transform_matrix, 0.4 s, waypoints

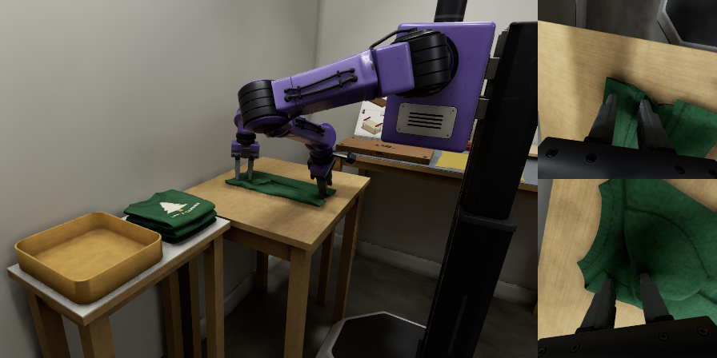R 611 -10 754, 4 3 -100, -81 -59 -5, 34. L 324 -71 758, 0 -47 -88, 0 88 -47, 30. Base. Camera -11 920 1149, 46 -82 -34, -87 -50 4
right matrix: 0.587 -0.808 0.042 0.611 -0.809 -0.586 0.031 -0.010 0.000 -0.052 -0.999 0.754; gripper: 0.034
left matrix: -1.000 0.001 0.002 0.324 0.000 0.881 -0.472 -0.071 -0.003 -0.472 -0.881 0.758; gripper: 0.030
base: 0.000 0.000 0.000

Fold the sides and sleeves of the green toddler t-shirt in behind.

right matrix: 0.599 -0.788 0.146 0.625 -0.801 -0.589 0.107 -0.001 0.002 -0.182 -0.983 0.757
left matrix: -1.000 -0.003 -0.005 0.324 -0.002 0.980 -0.199 -0.068 0.005 -0.199 -0.980 0.778
